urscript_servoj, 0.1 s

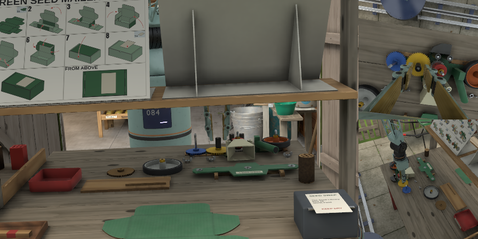R joints -24 42 128 0 10 24, 571 245 923, 0 0 -100, -1 100 0, 34. Torso joints 231. Camera 2398 171 1363, -98 -3 -21, -2 100 -5
servoj([-0.4260, 0.7251, 2.2371, -0.0031, 0.1774, 0.4235])
rq_move(205)
set_torso([0.231])

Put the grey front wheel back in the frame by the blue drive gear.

servoj([-0.4139, 0.6853, 2.2312, -0.0026, 0.2232, 0.3979])
